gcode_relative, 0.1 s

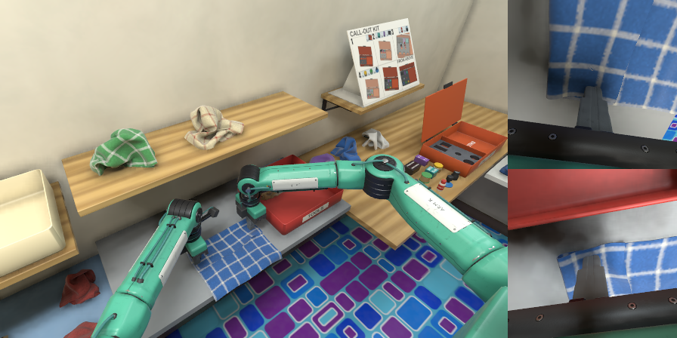R 720 -86 855, 1 -1 -100, -100 -1 -1, 0. L 708 130 855, -1 -1 -100, -100 -1 1, 0. Base. Camera 183 281 1605, 64 -46 -61, -58 -81 -1

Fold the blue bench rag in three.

T1 G91 G1 X2.1 Y-0.2 Z-0.1
T2 G91 G1 X0.8 Y-0.1 Z0.5
